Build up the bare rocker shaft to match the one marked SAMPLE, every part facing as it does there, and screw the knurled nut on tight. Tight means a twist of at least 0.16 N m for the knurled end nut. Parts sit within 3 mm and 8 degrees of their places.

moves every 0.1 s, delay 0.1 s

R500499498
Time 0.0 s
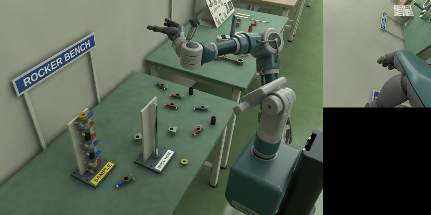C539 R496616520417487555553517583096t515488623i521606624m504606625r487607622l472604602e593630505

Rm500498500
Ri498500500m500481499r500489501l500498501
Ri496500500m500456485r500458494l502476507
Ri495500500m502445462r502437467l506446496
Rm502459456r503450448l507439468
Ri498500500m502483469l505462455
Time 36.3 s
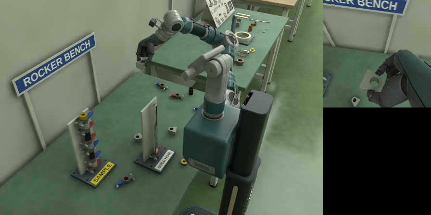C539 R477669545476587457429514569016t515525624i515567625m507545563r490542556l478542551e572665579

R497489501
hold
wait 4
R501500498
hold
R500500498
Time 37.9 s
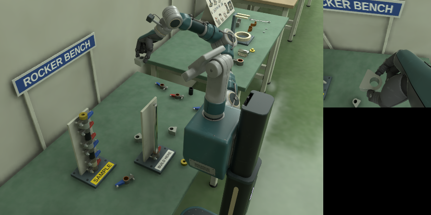C539 R477667542476587457430515570016t515525624i515567625m507545563r490542556l478542551e571663574

B475530500
B471536500
B467541500
B463545500
B459548500
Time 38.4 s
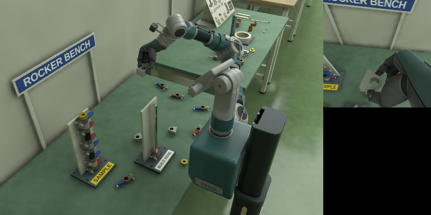C539 R481667517476587457430515570016t515525624i515567625m507545563r490542556l478542551e575663549

B457552500
B455554500
B455556500
B454556500
B454556500
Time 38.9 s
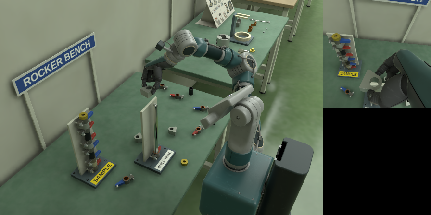C539 R487667481476587457430515570016t515525624i515567625m507545563r490542556l478542551e581663513

B455554500
B457552500
B460549500
B463545500
B466541500
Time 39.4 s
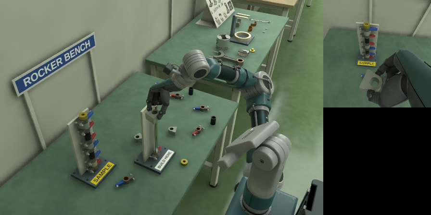C539 R493667446476587458430515570016t515525624i515567625m507545563r490542556l478542551e587663479

B470536500
B475530500
B480524500
B486518500
B491511500
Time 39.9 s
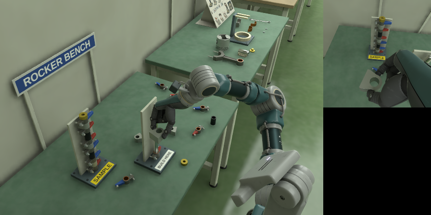C539 R497667427476587458430515570016t515525624i515567625m507545563r490542556l478542551e591664459

hold
hold
hold
hold
hold
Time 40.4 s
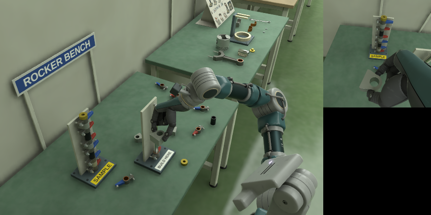C539 R497667426476587457430515570016t515525624i515567625m507545563r490542556l478542551e591663458

hold
hold
hold
R494498506500501500500
R487496513500503500500
R479495519501508500500
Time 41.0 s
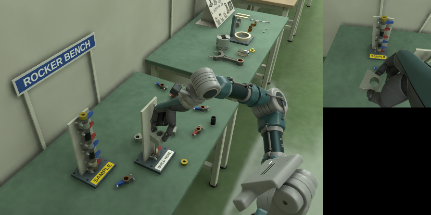C539 R495666428476587458431515571016t515525624i515567625m507545563r490542556l478542551e589663458

R475494522501513501500
R474493523500517501500
R475493524500520500500
R476494525500520500500e483487493
R477495527501520501500e484488493
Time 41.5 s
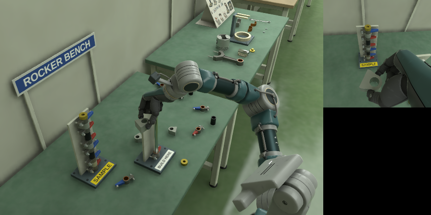C539 R482663441465587466453515587016t515525624i515567625m507545563r490542556l478542551e579657456

R481496529501520501500e484490494
R484497530500520500500
R487499532500520500500
R492500534501520500500
R500502534501520500500
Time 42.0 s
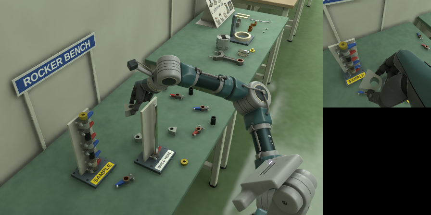C539 R473663459456587480486515598016t515525624i515567625m507545563r490542556l478542551e571653453

R506504533501520500500
R513507531500520500500e503501501
R518508529500520500500e507502502
R522509527501520500500e509504503
R523511526501519500500e509505504
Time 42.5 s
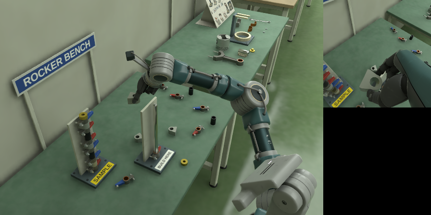C539 R478666477452588498522515596016t515525624i515567625m507545563r490542556l478542551e573654453

R524514527500517500500
R525517529500515500500
R522521526500509500500
R517523519
R510522510
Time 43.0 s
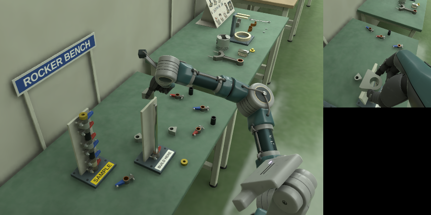C539 R490675492452587510545515588016t515525624i515567625m507545563r490542556l478542551e580660457

R504517503
R500509499
R500503498
hold
hold
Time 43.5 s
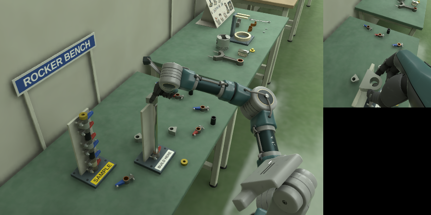C539 R492682494453588510545514588016t515525624i515567625m507545563r490542556l478542551e582663458

hold
hold
R500498498
hold
R500498499
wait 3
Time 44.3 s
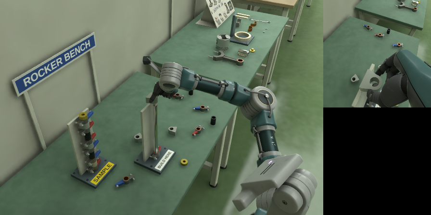C539 R492682494453588510545514588016t515525624i515567625m507545563r490542556l478542551e581663458

R503501498503501501500
R506503497506502502500e509502501
R505503497
R502502498
R500505499
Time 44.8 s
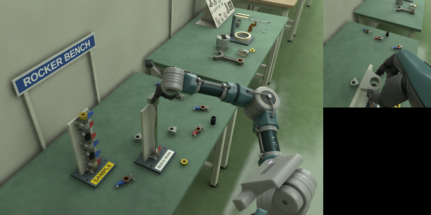C539 R493683494451586515546510588016t515525624i515567625m507545563r490542556l478542551e584663458

R500508499
R501510498
R501511498
R501515499
R501521499
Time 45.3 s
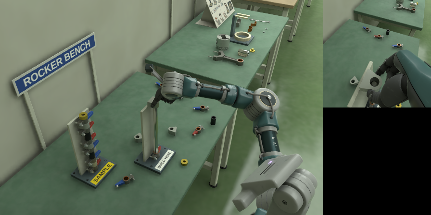C539 R493689494451586515546510588016t516525624i515567625m507545563r490542556l478542551e585666459

R500531499
R500540498e506513504
R501547498e506514504
R501549498e505516504
R501552499e503517504
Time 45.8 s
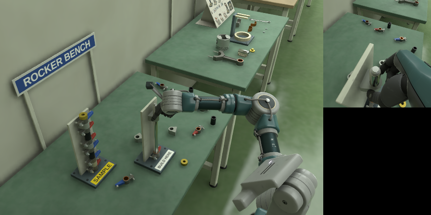C539 R493711494451586515546510588016t516525624i515567625m507545563r490542556l478542551e587673461

R500551499500501501500
R500551498
R501551498
R501550499
R500546499e494511502
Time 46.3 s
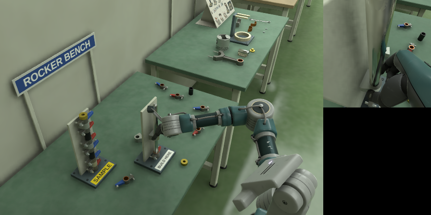C539 R493738494451586516546510588016t516525624i515567625m507545563r490542556l478542551e587682463

R500539499
R501532498
R501524498
R500515499
R500506499
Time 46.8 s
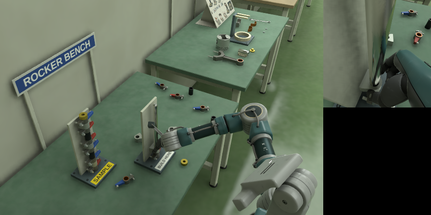C539 R493754494451586516546510588016t516525624i515567625m507545563r490542556l478542551e584686464

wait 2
Rt501513497i502487497r499501500
Rt500505499i500496499r500501500
Rt500499500i500501500r500499500
Rt500499500i500501500r500499500
Rt500498500i500501500
Rt500498500i500502500
Rt500495500i500505500m500499502r500500501l500499501
Rt500496500m500499505r500498503
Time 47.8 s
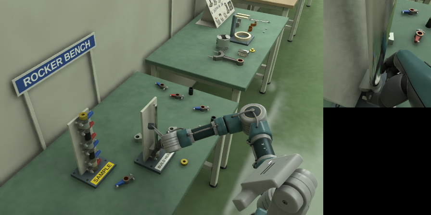C539 R493755494451586516546510588021t516522624i515570625m507545563r490542556l478542551e584686464

Rt500498500m500498507r500499506l501498505
Rm500499507r500499504l501499504
R501498498m500500505r500500503l501498504
R502490497m500501504r500501504l500500504
R505481496l500500504
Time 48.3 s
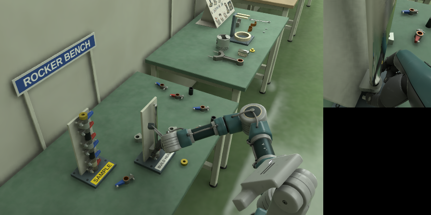C539 R493754493451586516546510588025t515519624i515574625m507543572r490540562l479539556e584686464

R515477492r500500502l500500502
R524478487t500501500i500499500r500499502l500500501e528497498
R529480484e531499497
R528483482500499499500r500500501e529500496
R521481479500495499500
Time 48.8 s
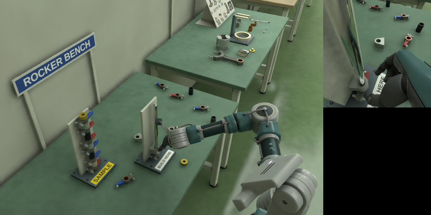C539 R504743488451586516546510588024t516519624i515574625m507544574r490540566l478539559e597685463

R512475475501490499500
R504469473501486500500
R499466472501482499500
R496465471502480499500
R495464471502480500500
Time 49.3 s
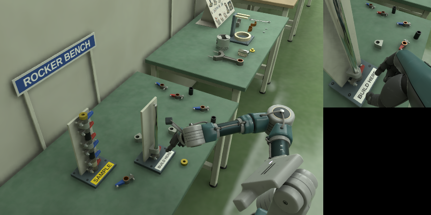C539 R507729475450586505525509597024t516520624i515574625m507544574r490540566l478539559e607685460

R495465471502480500500
R495465472501480500500
R495467474501482500500
R496471476501486500500
R497478480501491500500
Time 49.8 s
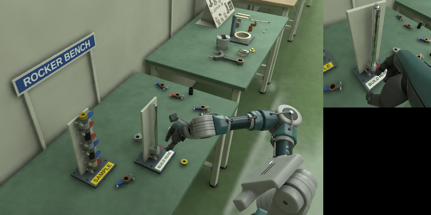C539 R504711460451586491491506599024t516520624i515574625m507544574r490540566l478539559e609683459

R498484486500495500500
R499491492500498500500
hold
hold
hold
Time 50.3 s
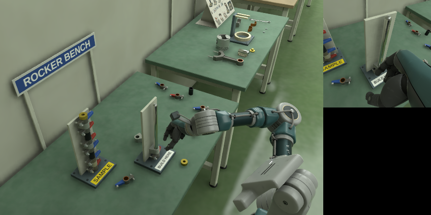C539 R503706456451587488485505599024t516520624i515574625m507544574r490540566l478539559e608682460

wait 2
B501498500
B502494500
B504489500
B506485500
B508481500
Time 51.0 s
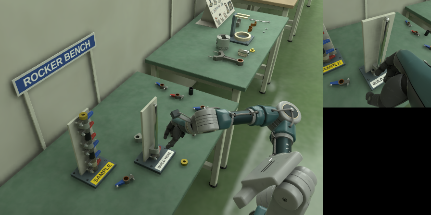C539 R504706460451586488485505599024t516520624i515574625m507544574r490540566l478539559e609682464

B509477500
B510473500
B512470500
B513467500
B515463500
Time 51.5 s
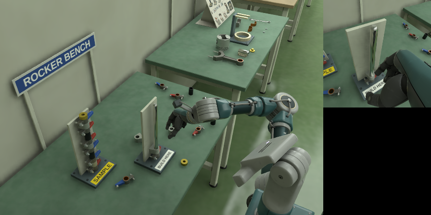C539 R506706475451586488485505599024t516520624i515574625m507544574r490540566l478539559e611682479

B516460500
B517457500
B518454500
B519452500
B519450500
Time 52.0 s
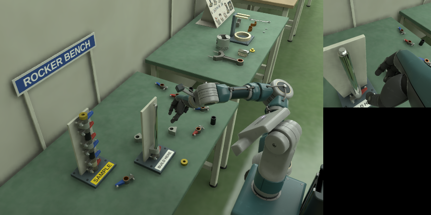C539 R510706499451586488485505599024t516520624i515574625m507544574r490540566l478539559e614682504

B520448500
R500499498 B521447500
B522446500
B522445500
B521444500
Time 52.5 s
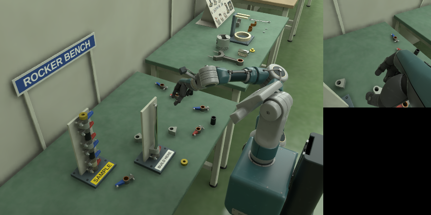C539 R514706529451587488485505599024t516520624i515574625m507544574r490540566l478539559e618682533

B521444500
B522445500
B522445500
B521446500
B520447500
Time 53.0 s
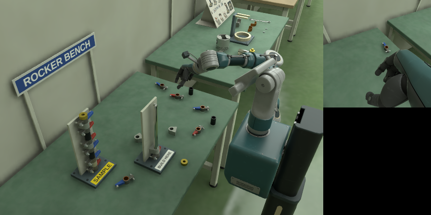C539 R519706560451587488485505599024t516520624i515574625m507544574r490540566l478539559e623682564

B520449500
B520450500
B519452500
B518455500
B517458500
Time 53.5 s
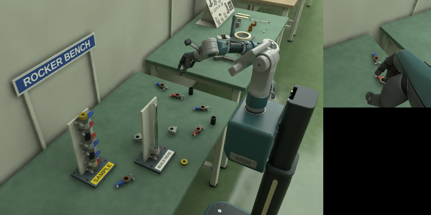C539 R523706588451586488485505599024t516520624i515574625m507544574r490540566l478539559e627682592

B515461500
B514464500
B513467500
B512471500
B510475501
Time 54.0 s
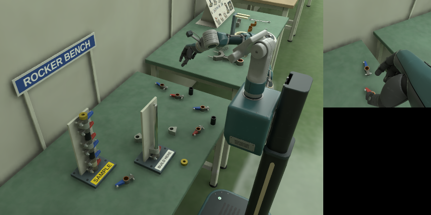C539 R526706607451586488485505599024t516520624i515574625m507544574r490540566l478539559e630682611

B508478500
B507482500
B505486500
B503491500
B502495500
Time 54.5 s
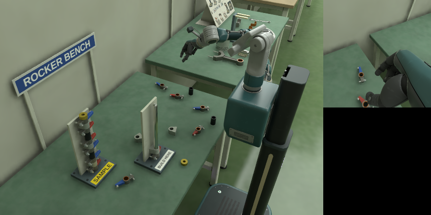C539 R527706617451586488485505599024t516520624i515574625m507544574r490540566l478539559e631682621

hold
hold
hold
hold
hold
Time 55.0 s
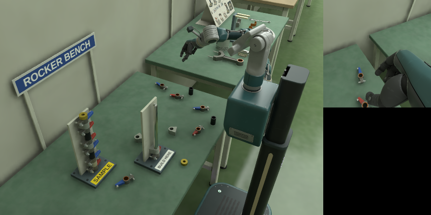C539 R527706617451587488485505599024t516520624i515574625m507544574r490540566l478539559e631682621

R494498504500498500500
R486496509501495501500
R479496517502487501500
R475497524502479500500
R473501529503474501500
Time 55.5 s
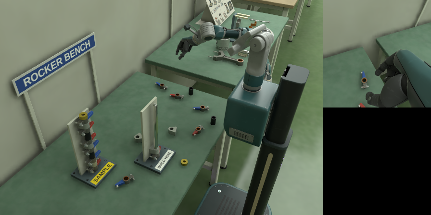C539 R519705624454587481467504594024t516520624i515574625m507544574r490540566l478539559e629682622

R473506529503472502500
R475513527504471502500
R477519524504471503500
R480526520503471503500e483504504
R484531516503471503500e480505504
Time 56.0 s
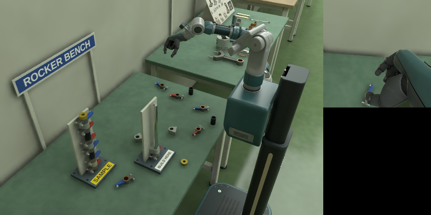C539 R507713637468588464424499565024t516520624i515574625m507544574r490540566l478539559e622683624

R488535512503471504500
R491538508502471504500
R492538506502471504500
R493538504502472504500
R494541503502473504500
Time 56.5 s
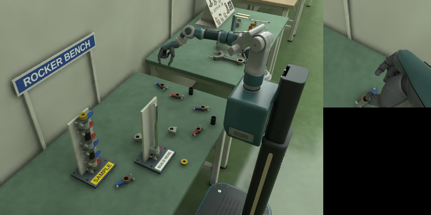C539 R503733642485588454402493518024t516520624i515574625m507544574r490540566l478539559e608691626

R495542502502476503500
R496540500501485502500e469519497
R497535498501494501500e483515497
R499526496e491512499
R500519495e496512499
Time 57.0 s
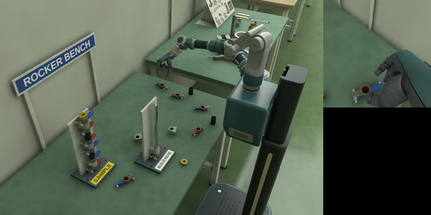C539 R501753642493588453401490495024t516520624i515574625m507544574r490540566l478539559e595700625

R501510496500500500500
hold
hold
hold
R499506496
R497514492
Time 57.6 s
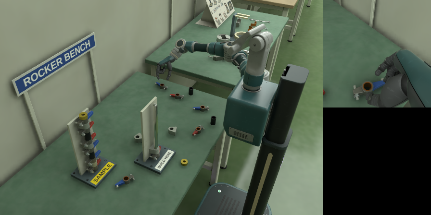C539 R501756641493588453401490495024t516520624i515574625m507544574r490540566l478539559e595703624

R497520491
R498520492
R499517494
R499512496
R500507497
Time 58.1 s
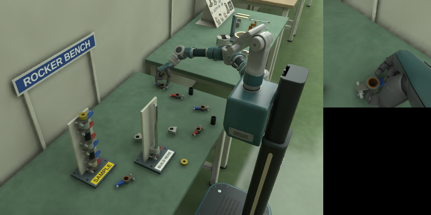C539 R500766638494588453401490495024t516520624i515574625m507544574r490540566l478539559e594707624

hold
hold
R501499499t500502500i500497500
Rt499508500i500491500
Rt499511500i500488500
Rt500511500i500494500
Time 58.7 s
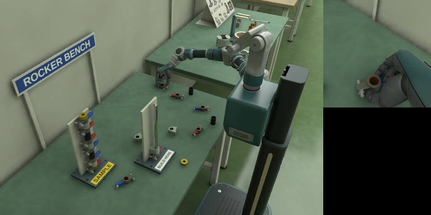C539 R500767638493588453401490495015t515525624i515567626m507544574r490540566l478539559e594708624

Rt500501500i500496499
Rt501507498i502490497m500500498r500500498l501500499
Rt502513496i503483495m500500497r500500497l501500497
Rt502516495i503483494m500500497
Rt501518495i502482494m500500497r500500497l501500497
Rm500500497r500500497
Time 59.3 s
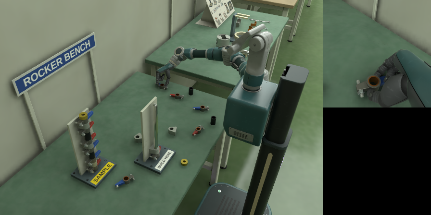C539 R500767638494588453401490495014t515526624i516565625m507544571r490540563l479539557e594708624

Rm500500497r500500497l500500498
Rm500500497r500500497l500500498
hold
R501498499i503483495m500500497r500501497l500501498
R500491499
R500482500m500500497l500501498
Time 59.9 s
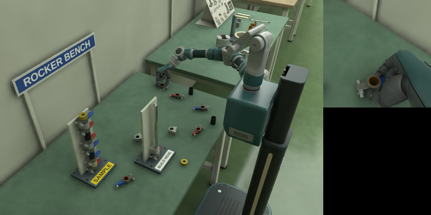C539 R500766638494588453401490495014t515526624i515565625m507544566r491540558l479540553e594707624

R500471501r499501499
R501464502
R501459501
R501459500500499500500m500501499r500501499l500501499
R500463499
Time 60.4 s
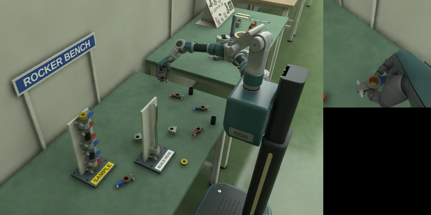C539 R500750639493588453401490495014t514526624i515565625m507544564r490541557l479541551e596701625

R500470499e499488500
R501482499e499491500
R501492499
hold
Rt503518495r500501500
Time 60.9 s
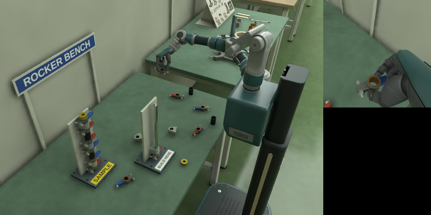C539 R500740640494588452401490494014t514526624i515565625m507545563r490542556l478542551e597697625

hold
hold
B497501500
B489504500
B476508500
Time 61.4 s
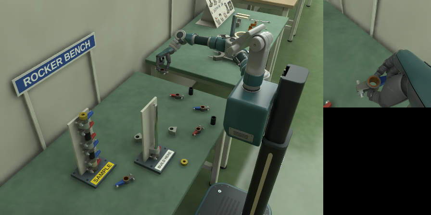C539 R500741639494588452401490494014t515526624i515565625m507545563r490543556l478542551e598697624

R502497497 B463512500
R503497497501500501500 B452516499
B445519499
R500499498 B440520499
B438520500
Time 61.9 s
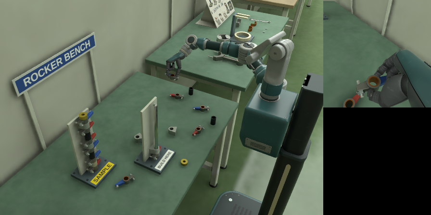C539 R519740619493588453401489494014t515526624i515565625m507545563r490543556l478542551e616697604

B439520500
B442520500
B448518500
B457514500
B469510499
